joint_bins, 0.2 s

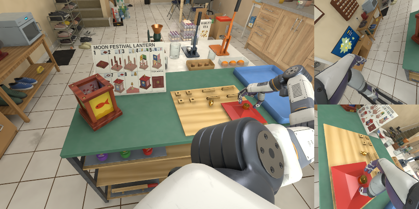R joints 128 133 -94 54 91 -86 -77, 51 -792 87, 0 0 -100, 100 -3 0, 52, tips 15 13 125, 24 80 126, 7 81 125, -10 40 66, -22 39 60. L joints 81 25 -68 101 50 -96 65, 594 52 274, 0 0 -100, -100 0 0, 96, tips 15 12 123, 21 -106 124, 4 -106 125, -13 -107 122, -28 -104 102. Torso joints 725. Base. Head -54 44. Camera 98 -67 621, 42 -58 -69, -81 -58 0

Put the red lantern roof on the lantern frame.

131 128 124 125 127 131 124 138 128 128 128 128 128 128 128 128 128 128 128 128 128 128 128 128 128 128 128 128 128 128 255 128 128 128 128 128 128 128 128 128 128 128 128 128 128 128 128 128 128 128 128 128
